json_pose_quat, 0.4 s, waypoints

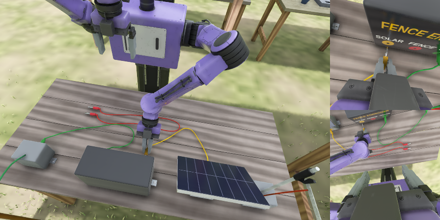R 357 -31 422, 0 0 -100, 0 -100 0, 94. L 516 95 56, 54 1 -84, 1 -100 0, 12. Base. Camera 823 177 772, -60 -4 -80, -16 99 6
{"right": {"position": [0.357, -0.031, 0.422], "rotation": [0.001, -1.000, 0.001, 0.000], "gripper": 0.094}, "left": {"position": [0.516, 0.095, 0.056], "rotation": [0.003, -0.959, -0.004, -0.284], "gripper": 0.012}, "base": [0.000, 0.000, 0.000]}

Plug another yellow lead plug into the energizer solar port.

{"left": {"position": [0.534, 0.095, 0.056], "gripper": 0.000}, "base": [0.000, 0.000, -0.001]}
